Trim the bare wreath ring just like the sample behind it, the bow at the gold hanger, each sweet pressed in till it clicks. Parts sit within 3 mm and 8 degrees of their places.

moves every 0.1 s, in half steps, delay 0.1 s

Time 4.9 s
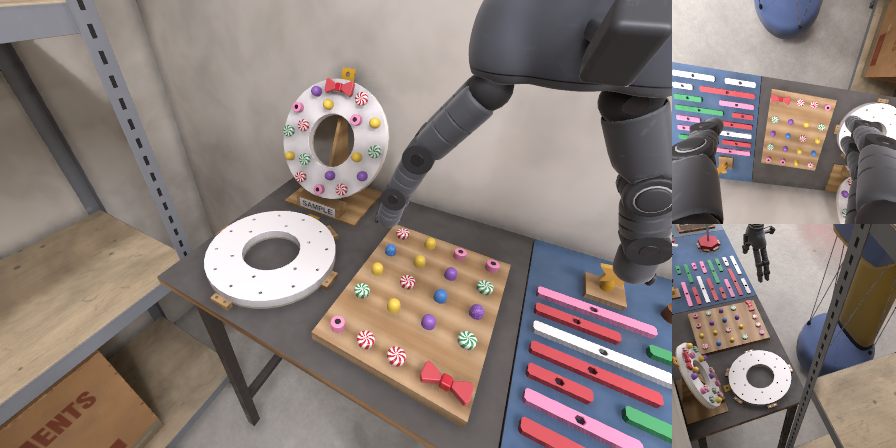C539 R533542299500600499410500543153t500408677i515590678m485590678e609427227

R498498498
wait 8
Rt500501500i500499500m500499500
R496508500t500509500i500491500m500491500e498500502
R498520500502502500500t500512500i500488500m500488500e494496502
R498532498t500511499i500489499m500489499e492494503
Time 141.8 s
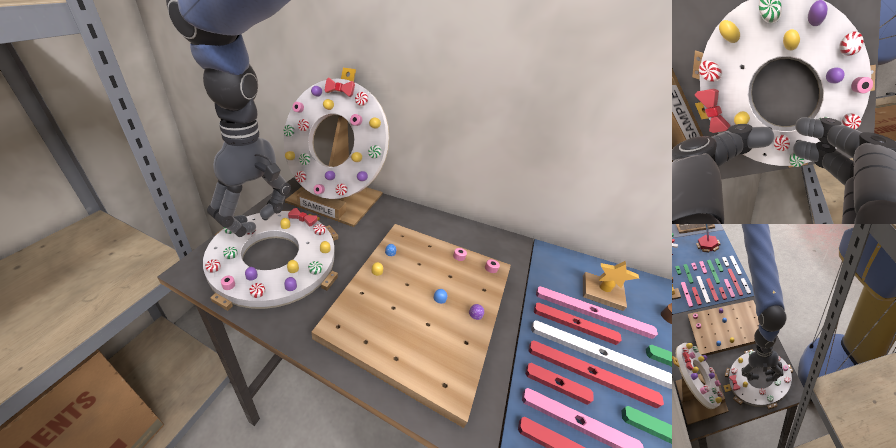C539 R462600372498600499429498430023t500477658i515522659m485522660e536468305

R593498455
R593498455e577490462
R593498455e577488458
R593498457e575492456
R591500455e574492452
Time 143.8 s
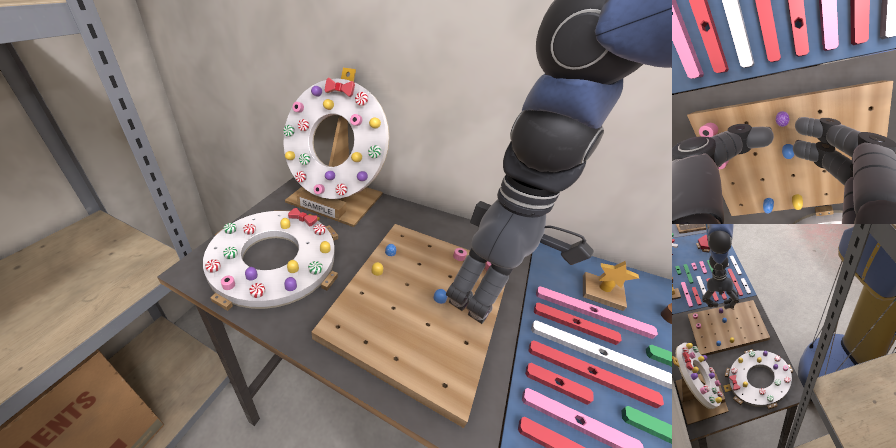C539 R556602328499600500429499429024t500476658i515522660m485522660e606459249

hold
R496498500
hold
hold
hold
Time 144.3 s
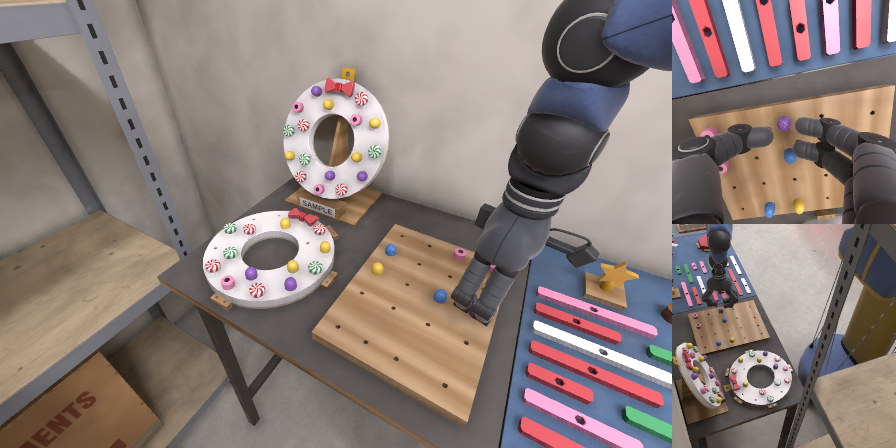C539 R557602327499600500429499429024t500476658i515522660m485522660e606460248

R496496500
hold
hold
hold
R498514500
R498530502
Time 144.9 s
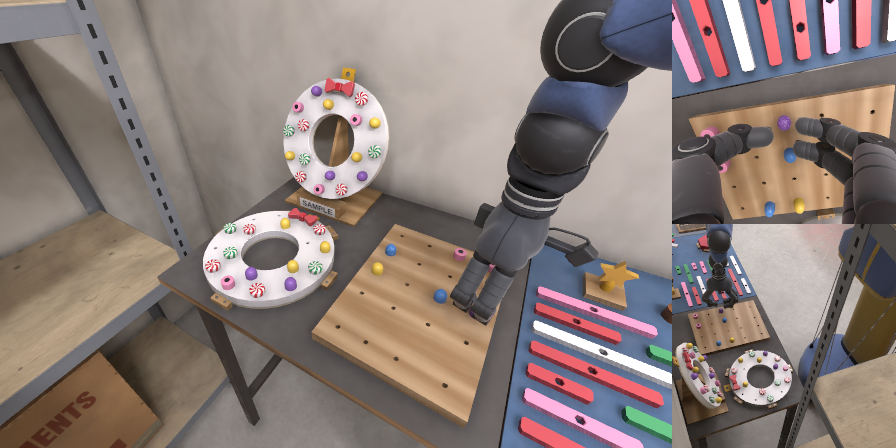C539 R556602328499600500429499429024t500476658i515522660m485522660e606459248

R498536500
R498532500
R498524498
R498514498
R498506498
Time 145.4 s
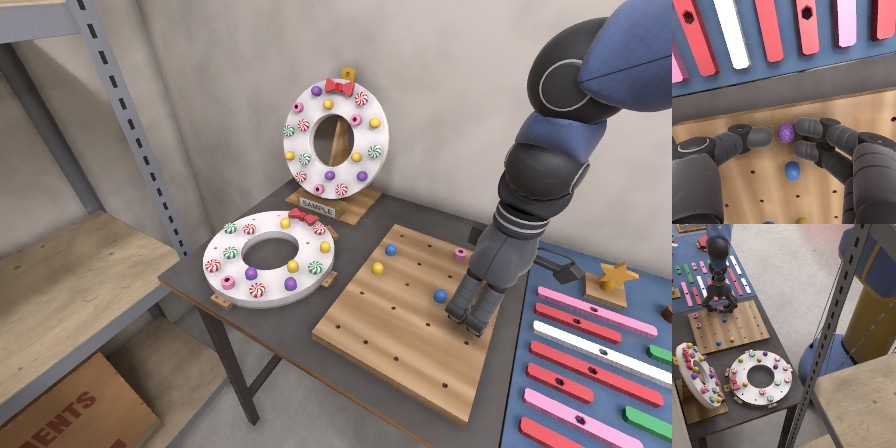C539 R556611328499600499429499429024t500476658i515522660m485522660e605465251

hold
hold
Rt500504500i500495499m500496500
Rt500505500m500495500
Ri500495500m500495500
Rt500503500i500495500m500495500
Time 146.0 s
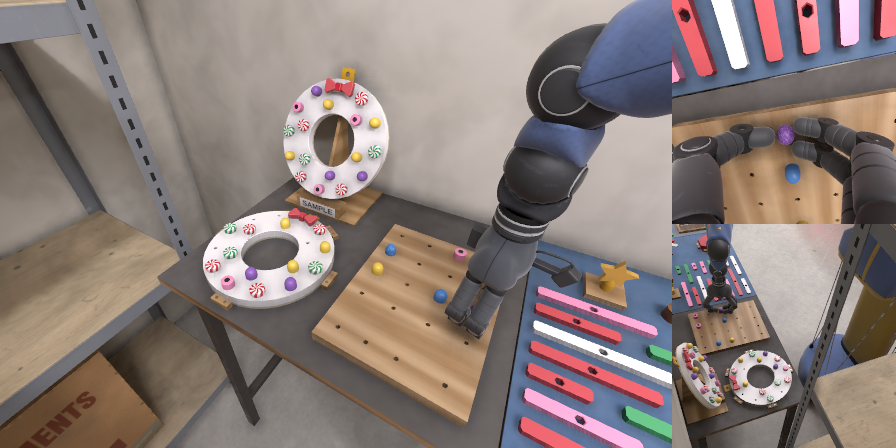C539 R556612328499600500429499429017t500479658i515519660m485519660e605466251

Rt500503500
Rt500503500
Rt500501499i500499499m500498499
Rt500505496i500495497m500494497
R498496498t500508494i500492495m500491495
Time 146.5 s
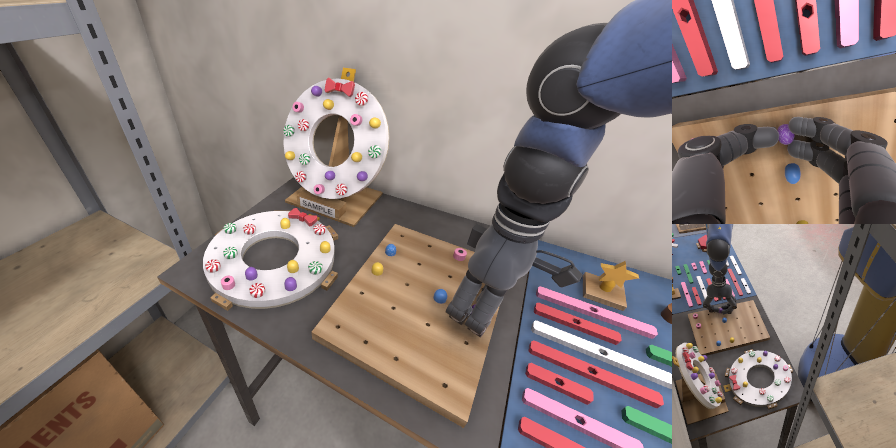C539 R556611328499600500429499429011t500482659i515515660m485516660e605466251

R498488498t500505497i500495497m500494497
R498478500t500506498i500494498m500493497e498488500
R498468500t500505498m500494497e500480496
R494462500e500480496
R483458507t500504498m500494497
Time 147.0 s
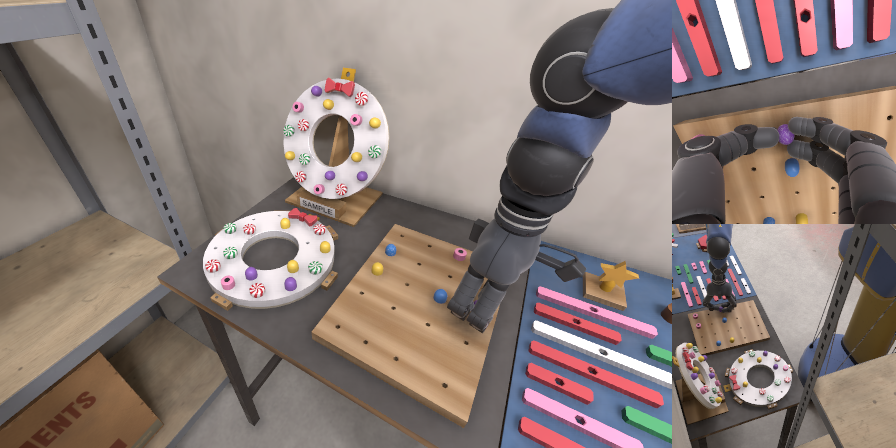C539 R557608328499600500429499429009t500483658i515514660m485515660e605463250

R468460521i500496498m500495498
R449468536t500503499
R432476550
R414484557498500500500i500497498m500496498e443500571
R407490564t500502499e434502577
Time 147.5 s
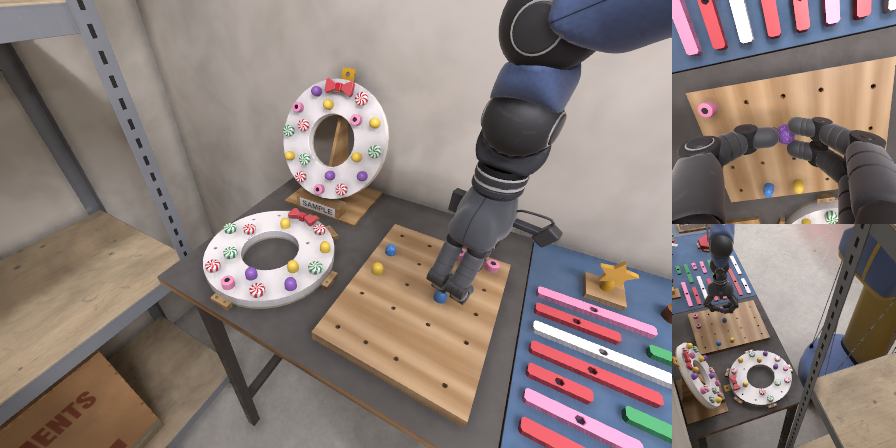C539 R547599335499600500429499429009t500483658i515514660m485515660e600459257

R405496566e434512575
R405498566500500502500e433516571
R407498566e425516572
R407496566
R403496566
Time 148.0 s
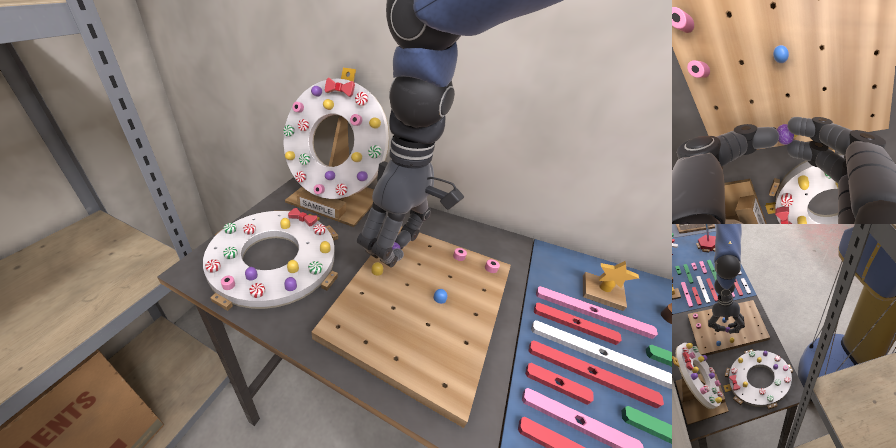C539 R522599353498600498429497430009t500482658i515514660m485515660e581461277

R405496566500500500500
R405498566e413520561
R405496568e408516557
R405496566500500502500e406518554
R405498566e404522550
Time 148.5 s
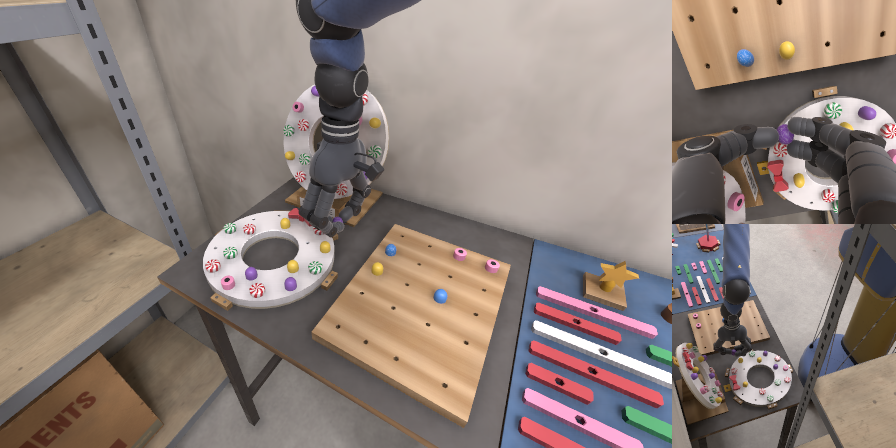C539 R497598372498600497429497430009t500482658i515514660m485515660e557465294

R405498566e395522548
R407498564
R416498559502500500500t500503499
R428502550i500496498m500495497
R447504536t500504499
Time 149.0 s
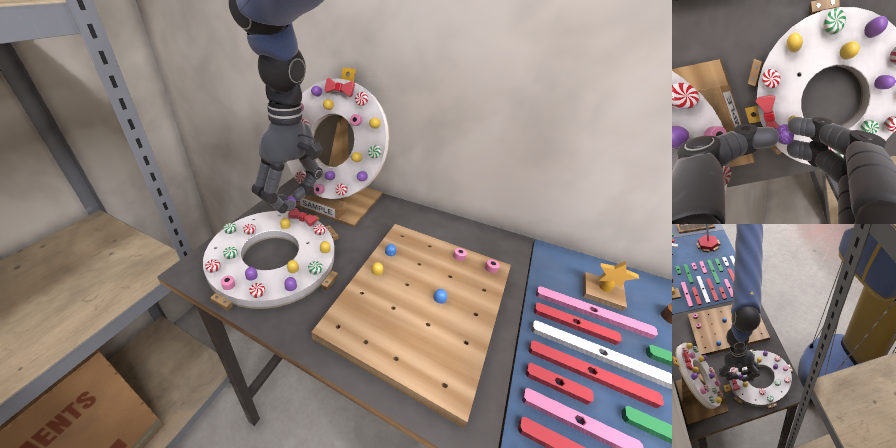C539 R473599389497600496429495430009t500482658i515514660m485515660e530469306

R464506523
R481502512t500503499i500497499m500496498
R492500503500500502500t500502499
hold
R500498498502500500500
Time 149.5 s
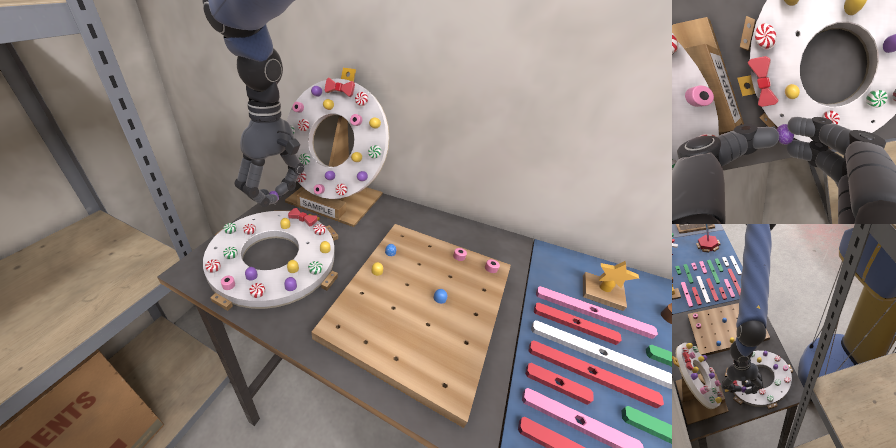C539 R464600396497600497429495430009t500482658i515513660m485515660e519473310

Ri500498499
Rm500497498
hold
hold
R502496498
hold
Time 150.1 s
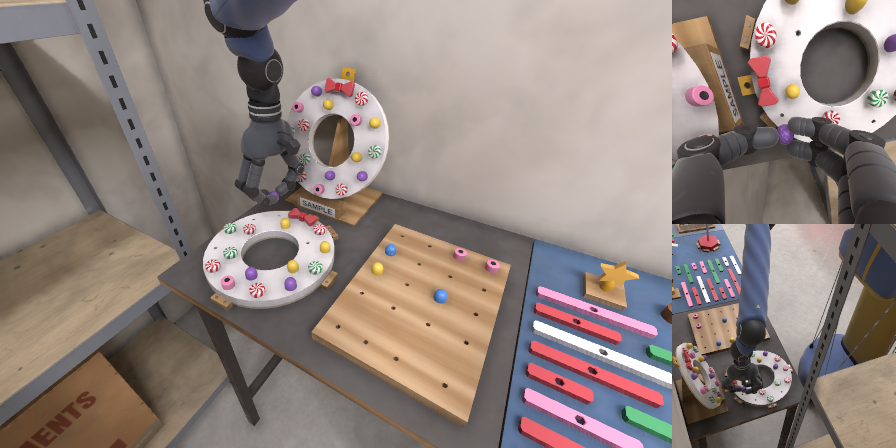C539 R464600396497600497429496430009t500482658i515513660m485515660e520473310

R500498496
hold
hold
hold
R504512498498500500500
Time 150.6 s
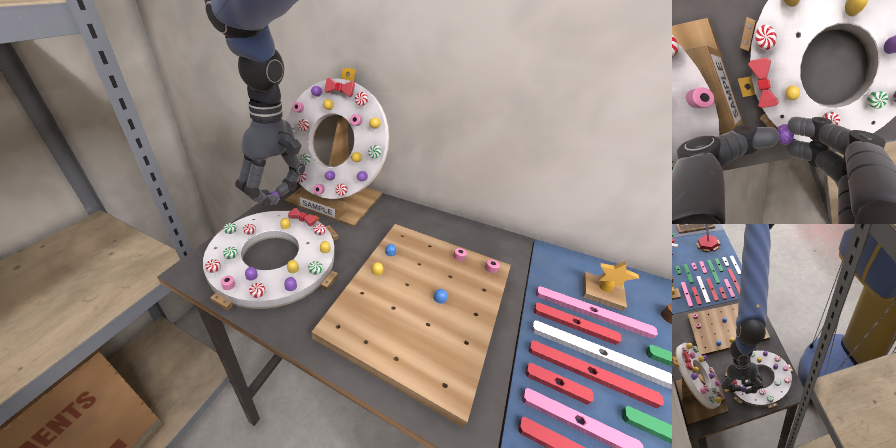C539 R465600395497600497429496430009t500482658i515513660m485515660e520473309

R508526495
R506530496500500500500
R504526496
R500524498
R498522498
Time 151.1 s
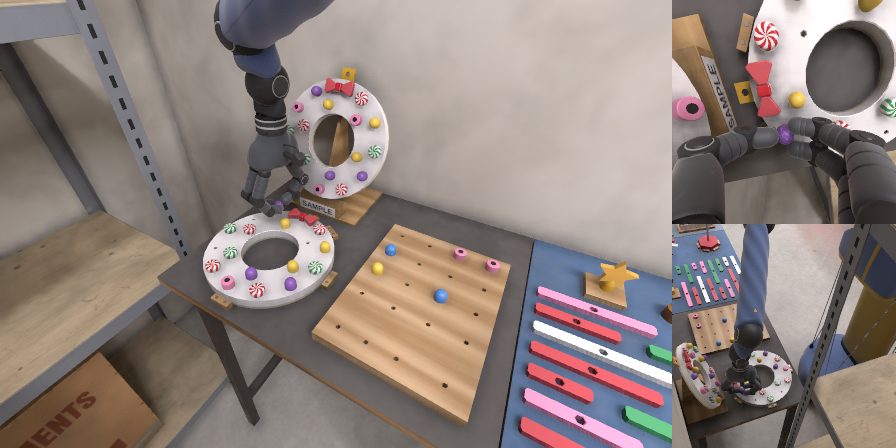C539 R466607395496600497429495430009t500482658i515513660m485515660e521477310

R498514498
hold
hold
hold
R498506498t500504498i500495497m500494496
R498516498t500508496i500492495m500491494
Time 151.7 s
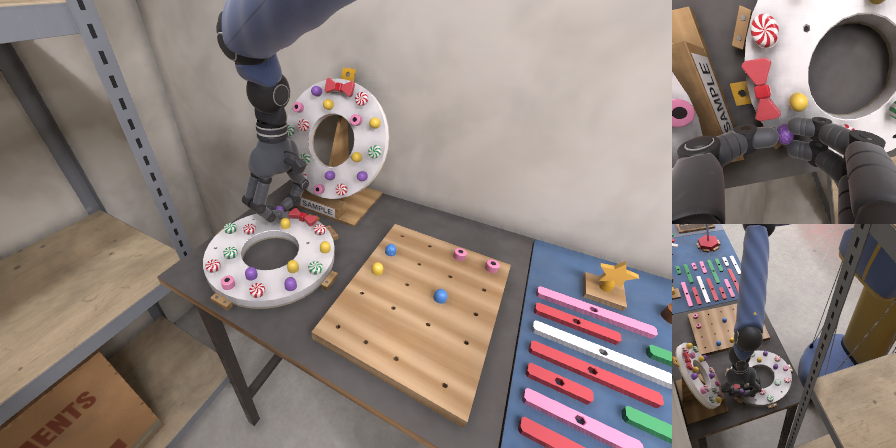C539 R466610395496600497429495430009t500482658i515513660m485515660e520480310

R500522498t500511494i500490494m500489493
R500526498t500512495m500488494
R500526498t500514492i500488494
Rt500516492i500487494m500486494
Rt500517491i500486494m500485493
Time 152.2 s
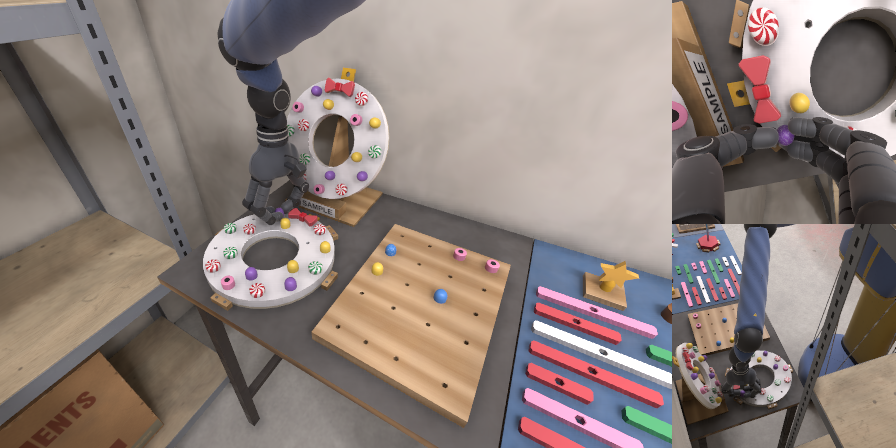C539 R466612395496600497429495430010t500482657i515514659m485515659e519482310

hold
R500522498t500513494i500489496m500489496
R500512498t500504498i500496499m500496499
R500502496t500499500i500501500m500501500e496498500
R500500498t500498500i500502500m500502500
R500498496t500496500i500504500m500504500
R498494496t500495501i500504501m500504501
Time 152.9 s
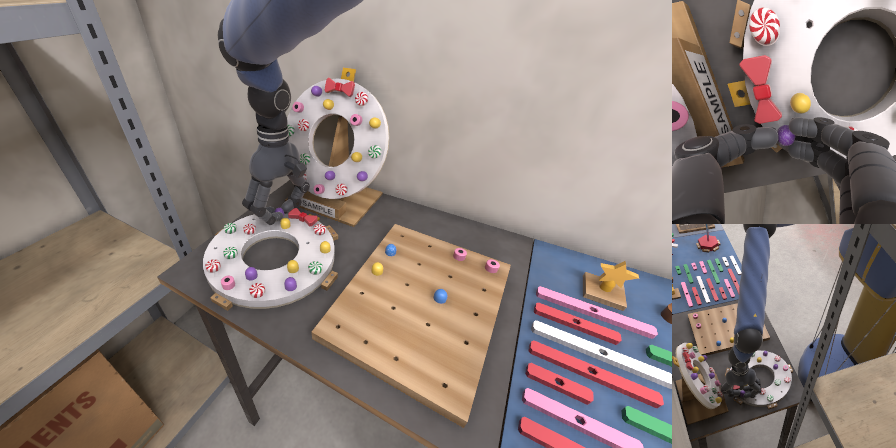C539 R466612395496600497429495430012t500481657i515515658m485516659e519481310

R498488496m500504500
R498480498i500504500m500503500
R498472498i500503501m500502501
R498468498t500500501i500503501
R502466496t500499501i500503501m500502501
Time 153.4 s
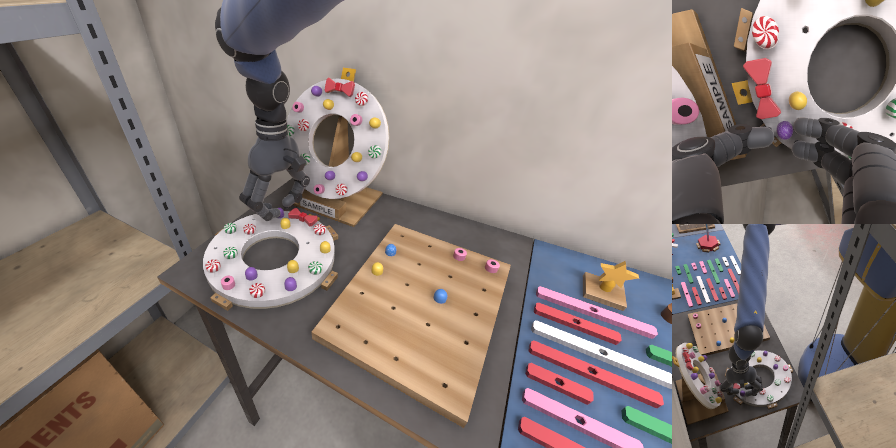C539 R466607395496600497429495430022t500477658i515521659m485521660e520478310

R513468487500504500500
R526472478500510500500
R547478464500514500500
R566486453500516498500
R584490445500518498500e594488467
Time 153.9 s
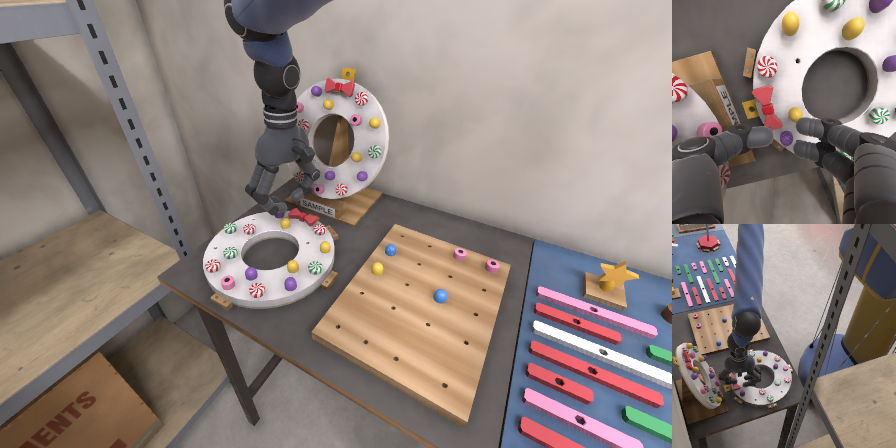C539 R474601389497600498424496436024t500476659i515523660m485523660e530473307

R592494445500518500500e599490460
R600496446500518500500e599496456
R600498448500516500500e591496455
R603498454498516498500
R603498458498518498500
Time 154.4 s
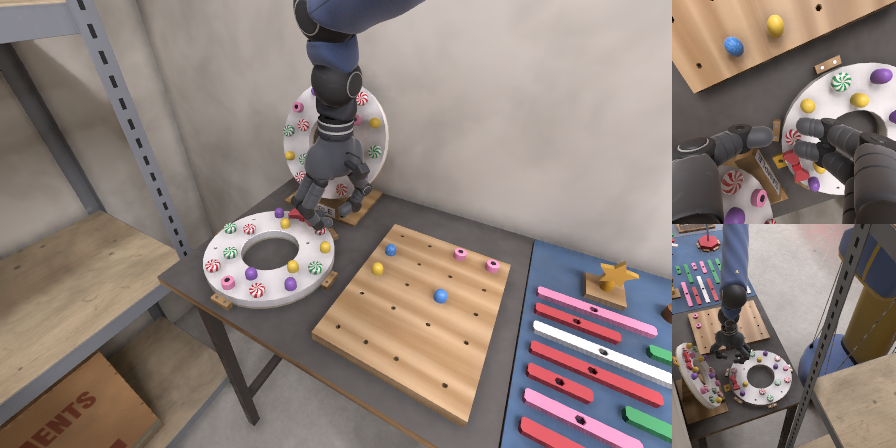C539 R500600375497600500414497449025t500476659i515523660m485523660e557469295

R603498462500518498500
R606498466500518500500
R608498469500518500500e564498451
R606498472500518498500
R607496478500518498500
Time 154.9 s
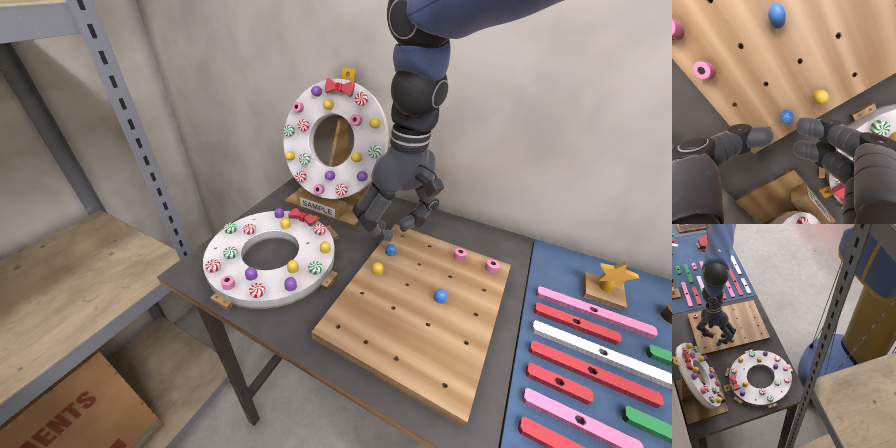C539 R529600366498600500407498464025t500476659i515523660m485523660e579468281

R607498482500516498500
R599500484500516498500
R585502487500518498500e528508474
R564504493500516498500e515504485
R540504497500512498500e508510493
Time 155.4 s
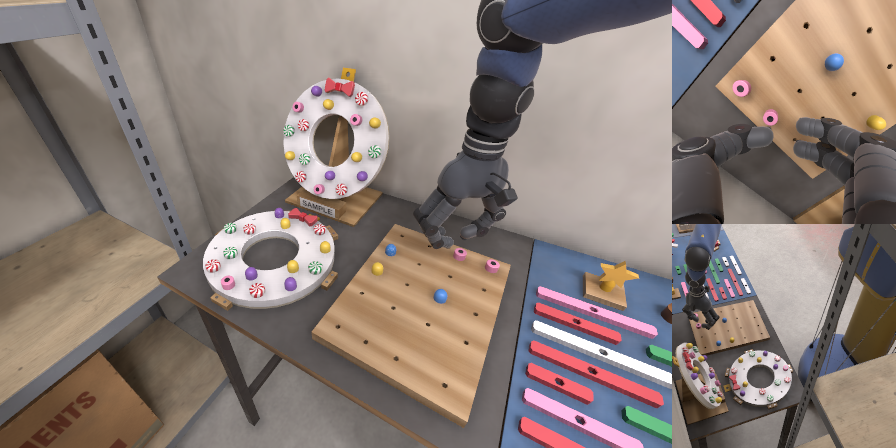C539 R556601361499600500402499479025t500476659i515523660m485523660e591469269

R518502497
hold
hold
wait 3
R496498500
R494496500
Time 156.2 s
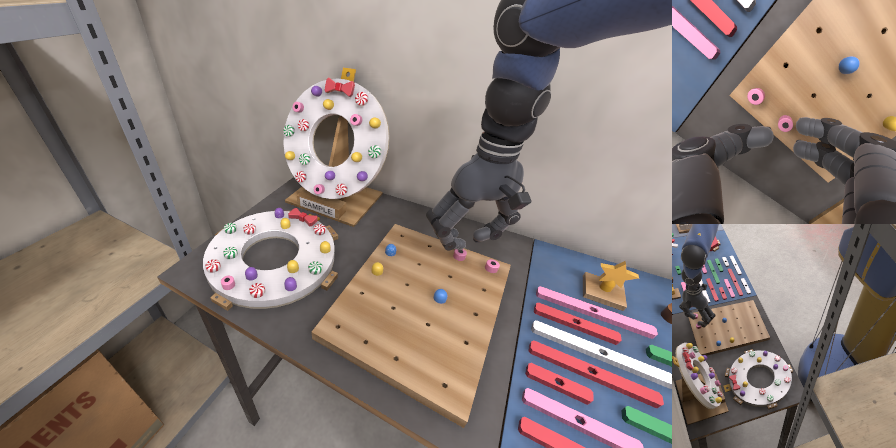C539 R560602361499600500401499483025t500476659i515523660m485523660e593469267

hold
hold
hold
R498514500
R498530500
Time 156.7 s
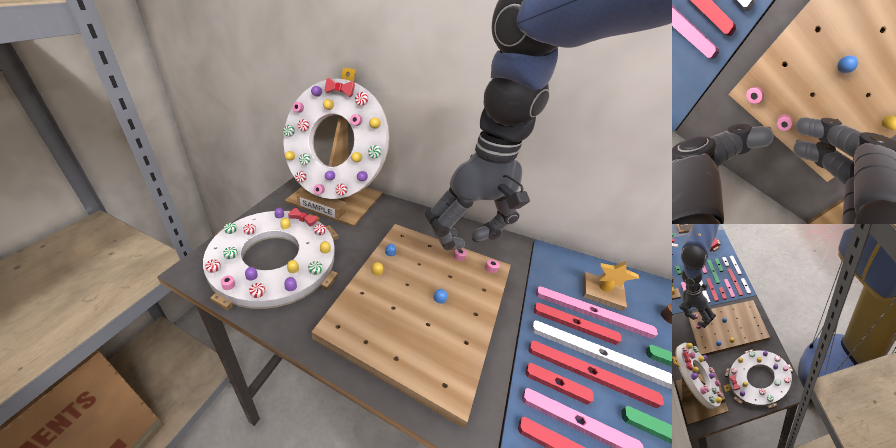C539 R559602361499600500401499483025t500476659i515523660m485523660e593469267

R498538498
R500532498
R498522498
R498514498
hold
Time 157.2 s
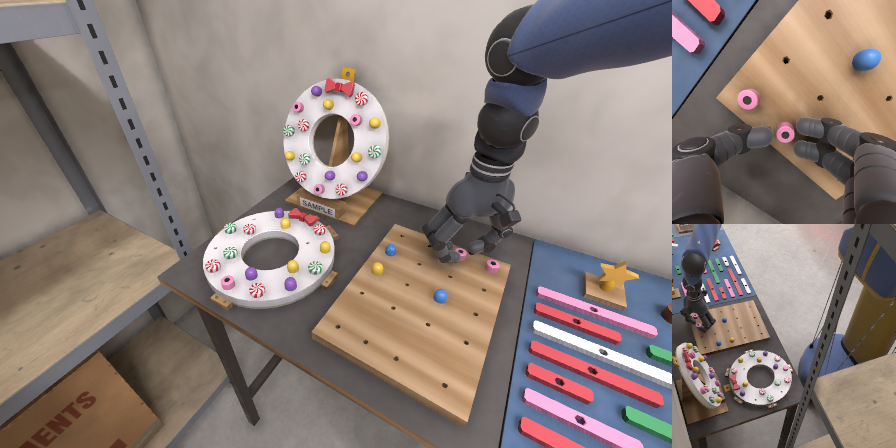C539 R559611361499600500401499483025t500476659i515523660m485523660e592475269

R498500498
Rt500505500i500496500m500496500
Rt500506500i500495500m500495500
Ri500495500m500495500
Rt500503500i500495500m500495500
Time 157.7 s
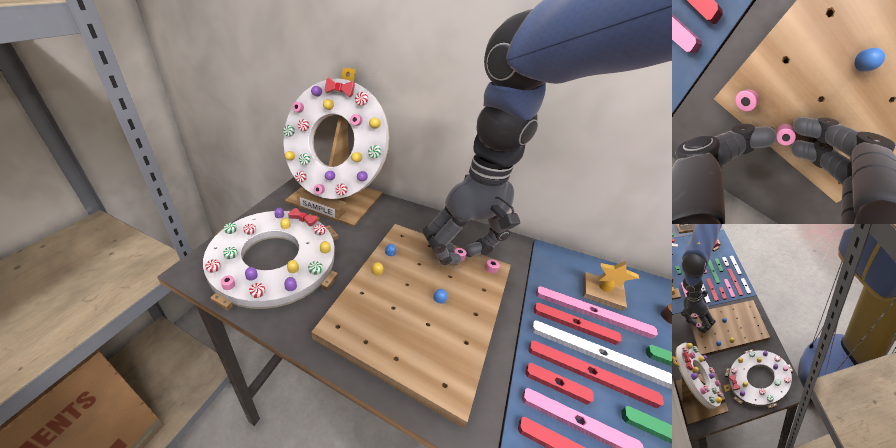C539 R560611361499600500401499483016t500481659i515519660m485519660e592476269

Rt500498500i500495500m500499500
Rt500503497i500497498m500496497
Rt500509494i500494496m500492495
Rt500511494m500492496
Ri500494497m500491496
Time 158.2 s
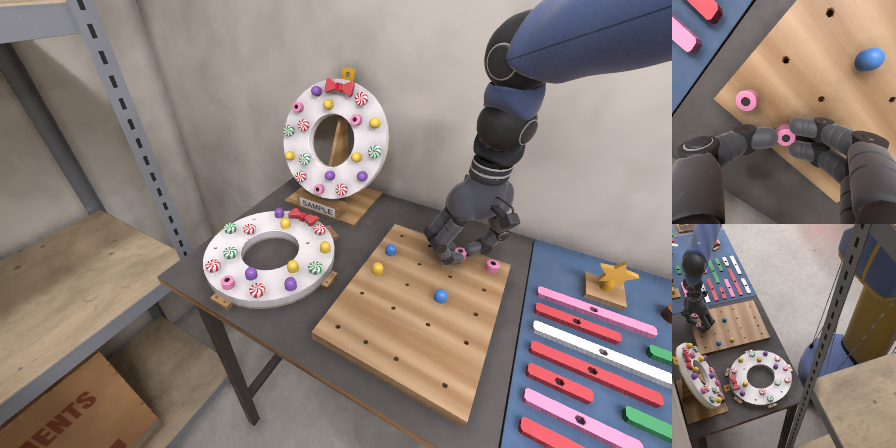C539 R559611361499600500401499483011t500482657i515515659m485517659e592476269

R498488500t500509496
R498478498m500491496
R498468498t500508496
R494462498t500507497i500494498
R480456506500504500500m500492497e489476509
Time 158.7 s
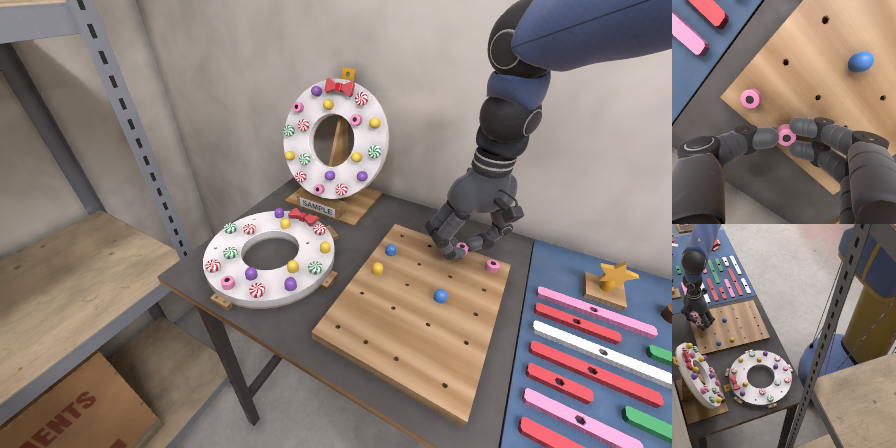C539 R560607361499600500401499483011t500483657i515515659m485517660e593474268

R463458511500508500500i500495498e483480515
R439466517500510500500t500506497
R422476522498512500500
R404486526498514502500i500496498m500493497
R392492531500514502500t500505498e446512550
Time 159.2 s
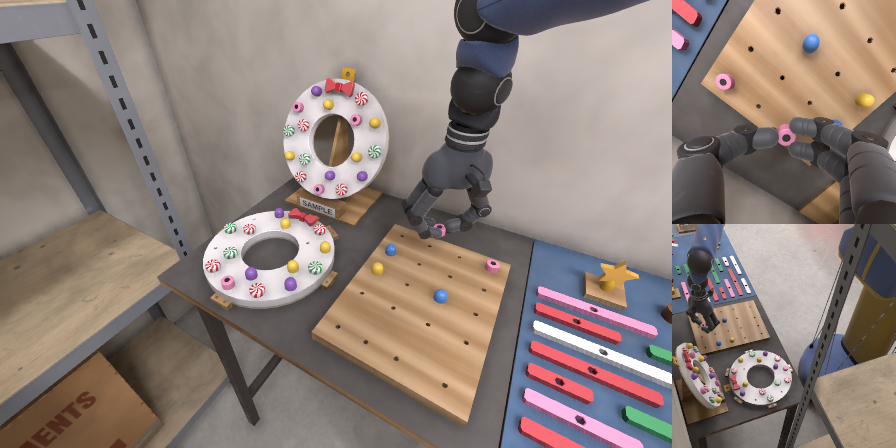C539 R545599366499600500400499492011t500483657i515515660m485517660e588469272

R390498529500514502500t500506498
R388496531500512502500t500507497i500495497m500492496
R390496531500512502500i500494497
R390496531500514502500t500508496m500491495e430514552
R390498529500514502500t500507497i500495497m500492496e428516550
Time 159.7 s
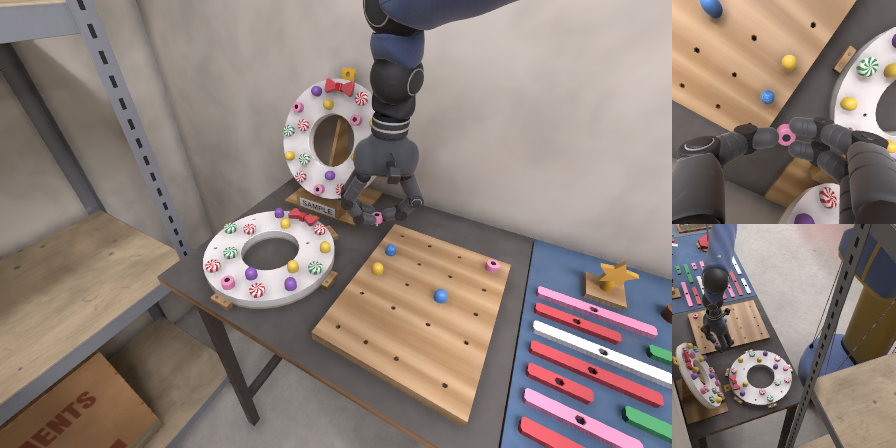C539 R516598374497600500400497504011t500483658i515515660m485517660e573473285

R392498531502514500500i500494497m500491496
R390498531502514500500t500506497i500495497m500492496
R388496531500514502500
R388498529500512502500t500507496i500494497m500491495e415518543
R390498529502512502500t500506497i500495497m500493496e413516537
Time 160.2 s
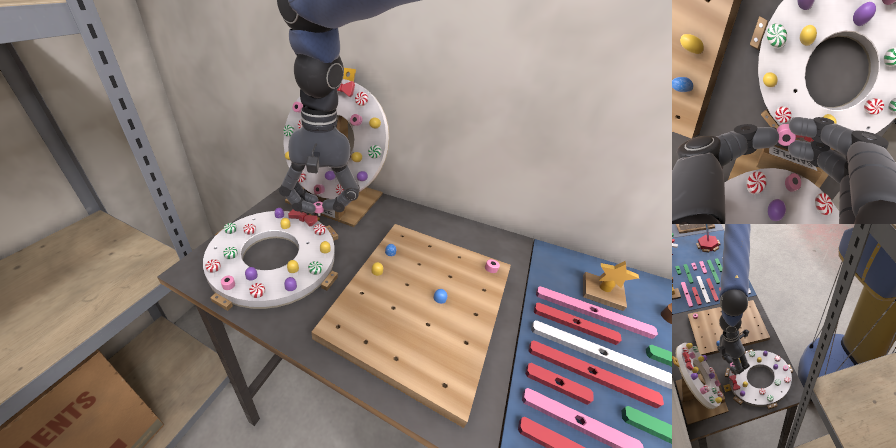C539 R487598383496600500402496517011t500483658i515515660m485517660e553477298

R390498531502514502500t500505498i500496498e411518537
R392500529502514502500t500506497e406506533
R402496528502514502500t500507497i500495497m500492496e406490530
R413504521502512502500i500494497m500491495e420506522
R437500517502510502500t500508496i500493497m500490495
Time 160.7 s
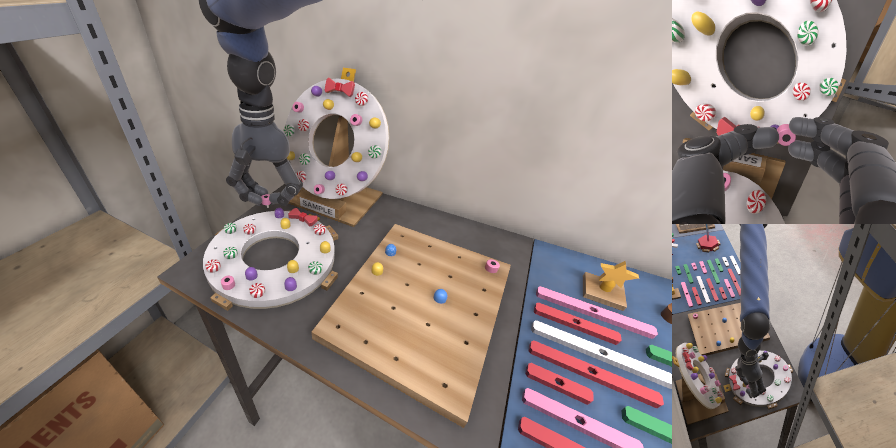C539 R459599391495600501405495530011t500483658i515515660m485517660e529478307

R459508509500508502500
R480504506502506500500t500507498i500494498m500491496
R492500501502502500500t500505498i500496498m500493496
hold
hold
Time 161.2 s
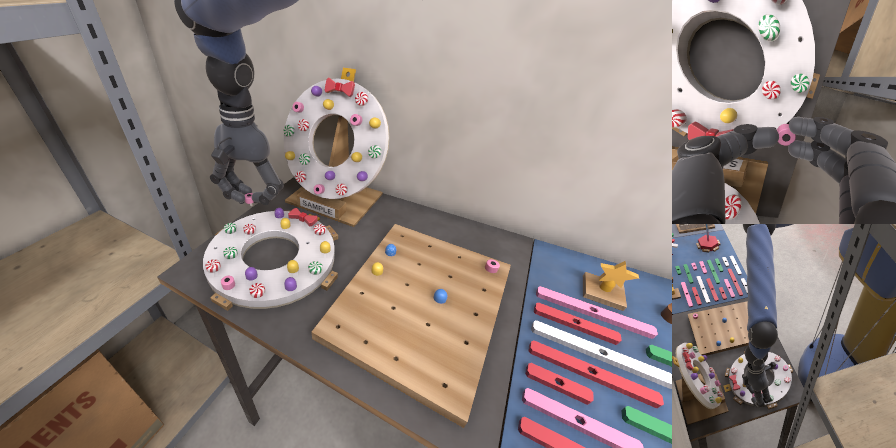C539 R452600394495600502406494535011t500482658i515515660m485516660e520480310

R500496498
hold
R502496498
hold
hold
R498498496
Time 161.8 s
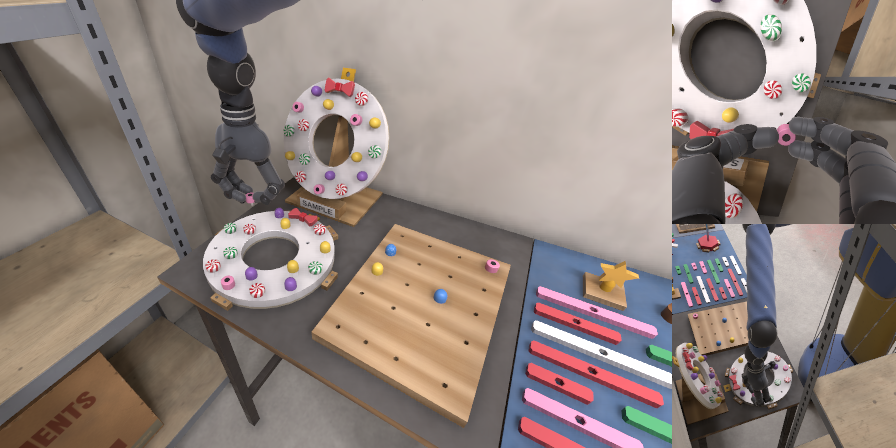C539 R452600393495600502406494534011t500482658i515515660m485516660e521480310

hold
R498500496
R499512492
R499526486
R499530486
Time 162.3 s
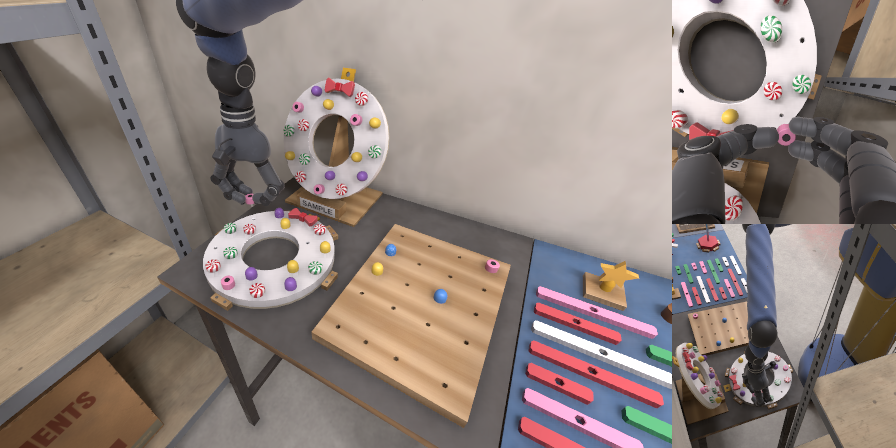C539 R452601393495600502406494534011t500482658i515515660m485516660e521480310

R499526490
R500524496
R500524498
R498516498
R498504498
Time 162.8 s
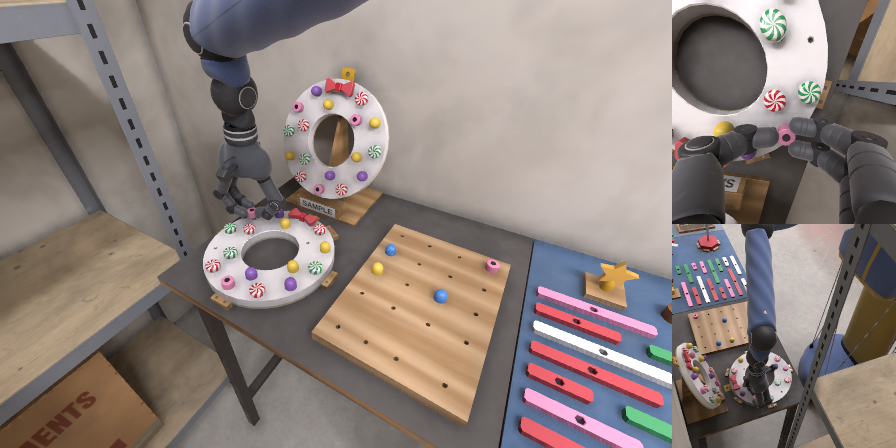C539 R452609391495600502406494534011t500482658i515515660m485517660e522486309

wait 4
R498498498
hold
R498500498
hold
R498498498
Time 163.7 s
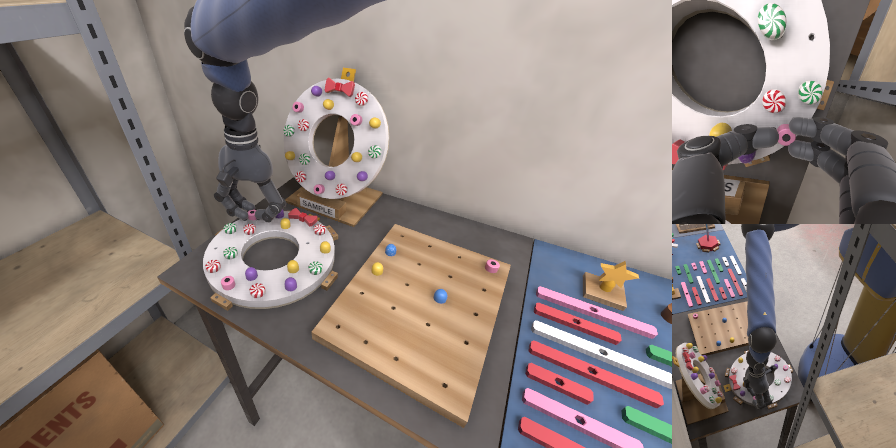C539 R452610391495600502406494534011t500482658i515515660m485517660e522486309

hold
R498502498t500508497i500493497m500490495
R498510498t500511495i500491495m500488493
R498518498
R498522498m500487493
R498528498t500513494i500489495m500486493
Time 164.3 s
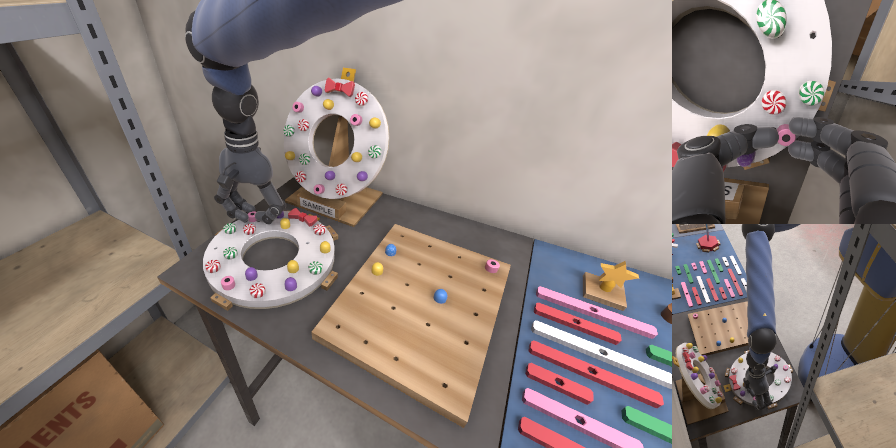C539 R452611391494600502406494534011t500482658i515515659m485516660e521487309

R498526498t500516492i500488495
Rt500517491i500487494m500484493
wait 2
R498512498t500509496i500493497m500492497e490506505
R498502498t500500501i500499500m500499500e492494503
R498500498t500498500i500501500m500501500e496500500
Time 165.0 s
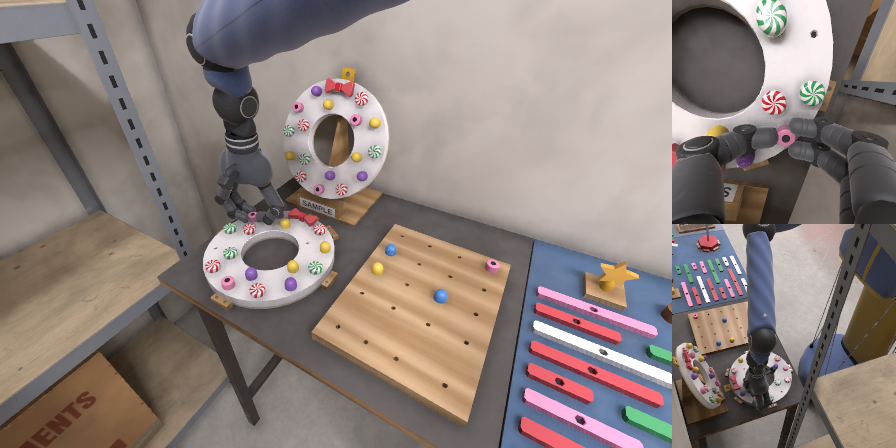C539 R452612391494600503406494534011t500482657i515515658m485516659e521488310

Rt500497500i500503500m500503500
R498496498t500496500i500504500m500504500
R498490498i500504500m500504500
R498480498i500503500
R500474496t500499501i500504501m500502501
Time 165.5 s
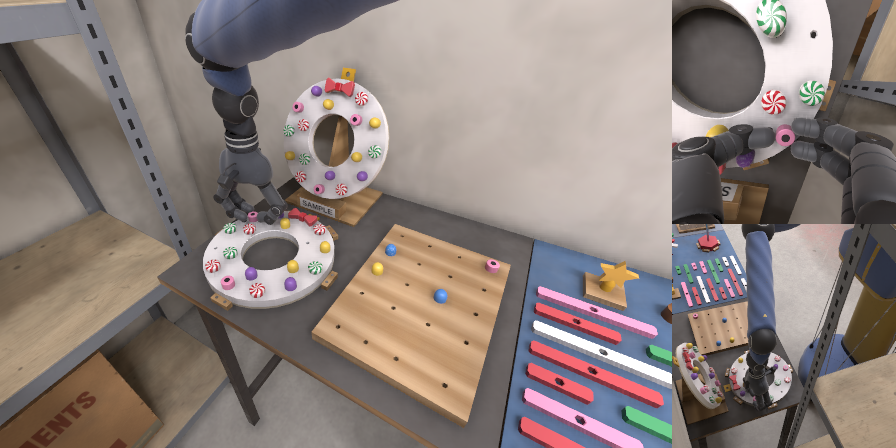C539 R452611391495600502406494534019t500478657i515518658m485520659e521487310

R500468498t500499501m500502501
R502466498t500499501
R516466495500498498500
R533472487500494498500i500501501
R557478479498490500500
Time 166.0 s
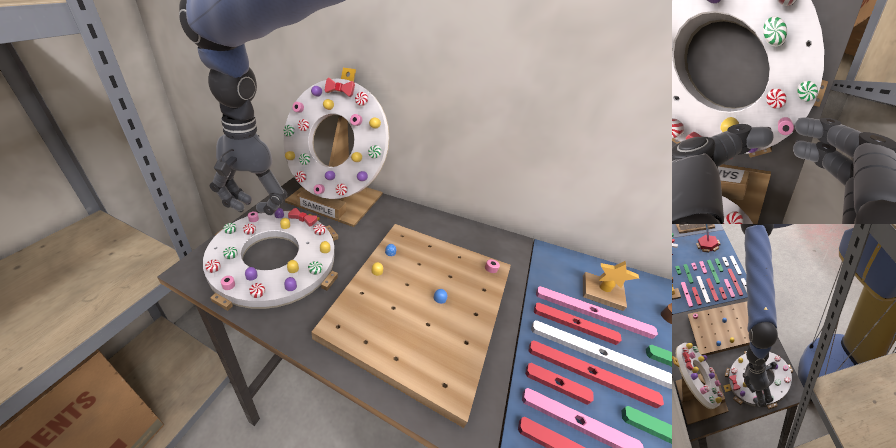C539 R453603390495600502406495534024t500476658i515522659m485522660e524482309

R578484474498488500500e565476481
R596490470500488498500
R604494468500488498500
R607498463498488498500
R608496465498488498500
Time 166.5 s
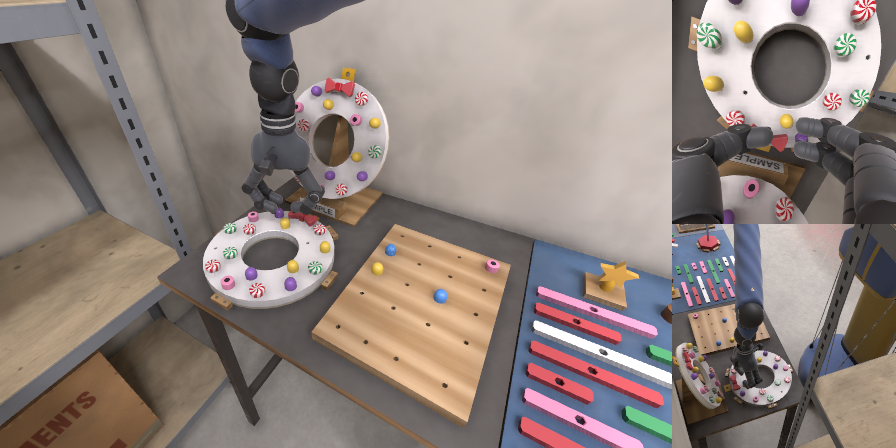C539 R475600384496600502403496524025t500476658i515523660m485523660e543476303

R606498466498488498500e575488462
R608498465498488498500e571484460
R608498465500488498500e569486458
R606498466500488498500e567488457
R608498465500488498500e565490455
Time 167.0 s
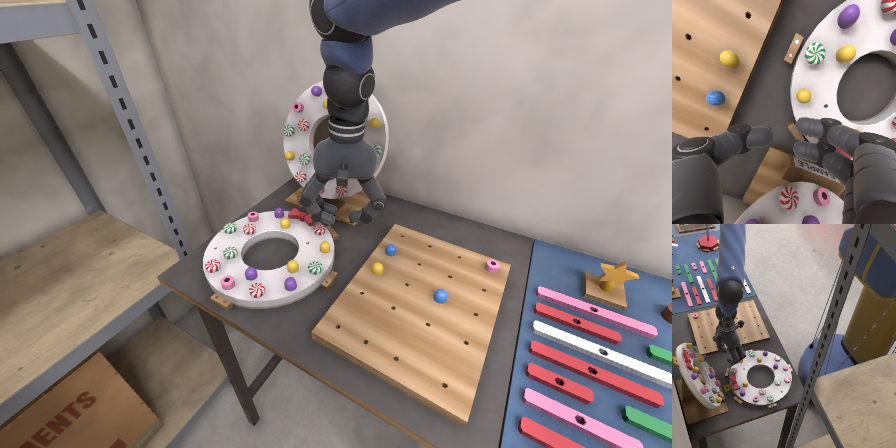C539 R504600374497600501401497512025t500476658i515523660m485523660e565471291

R606496466498488498500e561492455
R606498466498488498500e557492455
R606498466500486498500e555490454
R606498466500488498500e552488452
R608496465500488498500
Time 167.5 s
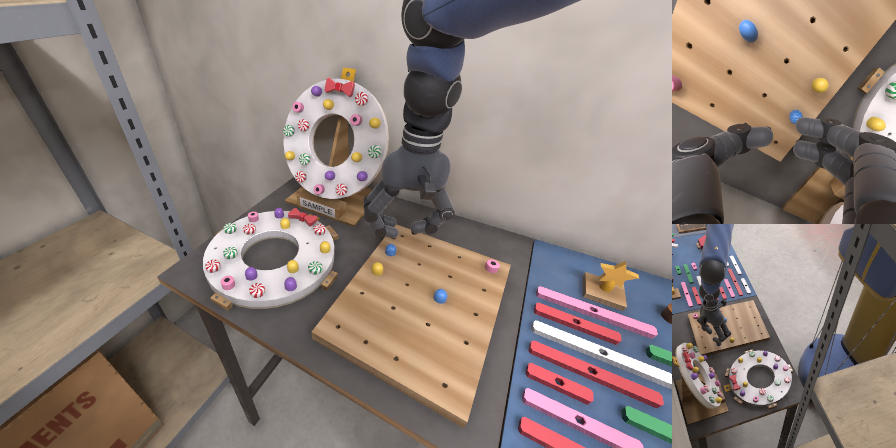C539 R534600365498600500400498500025t500476658i515523660m485523660e582467277

R608496465500488498500
R604496466500488498500
R594498469500488498500e535494461
R580502474500488498500
R561504481500490496500
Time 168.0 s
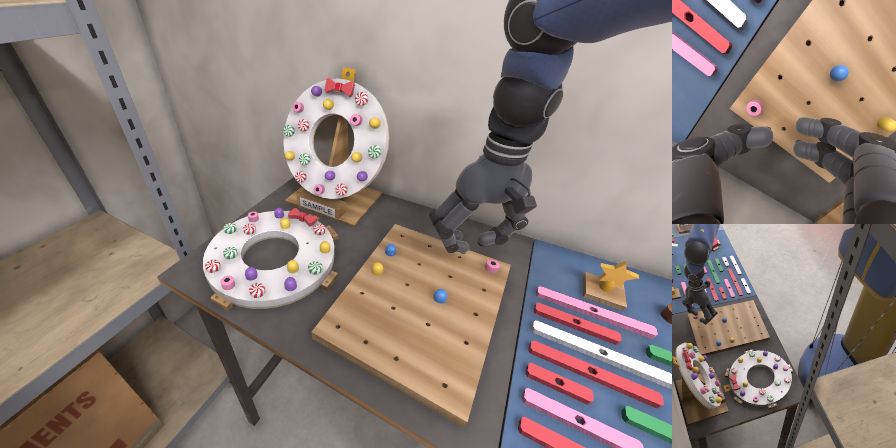C539 R562600356498600500401498489025t500476658i515523660m485523660e595464263

R541508485500492496500
R517502493500496498500
hold
hold
hold
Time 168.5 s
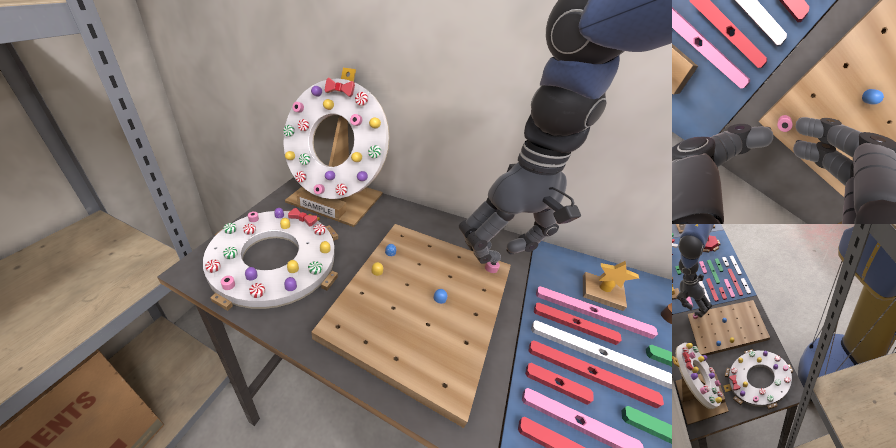C539 R572602353500600500401500483025t500476658i515523660m485523660e599464259

hold
hold
R498498500
hold
R496496500
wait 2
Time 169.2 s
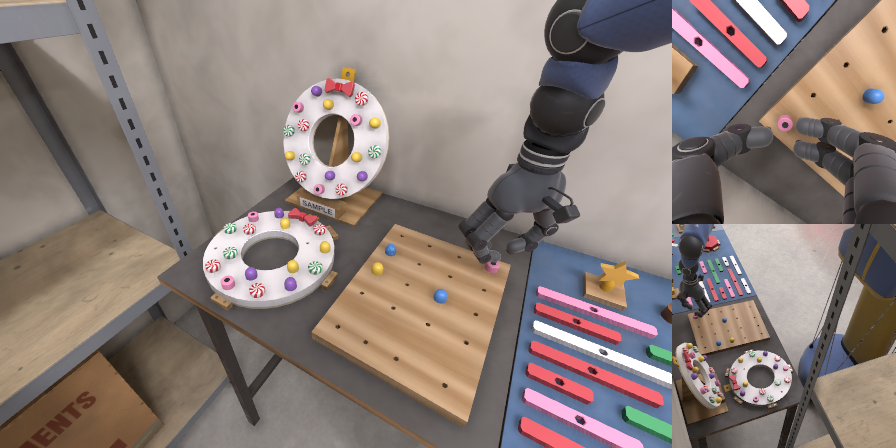C539 R572602353500600500401500483025t500476658i515523660m485523660e599464259

R498514500
R498530500
R498538500
R498530500
R498522498
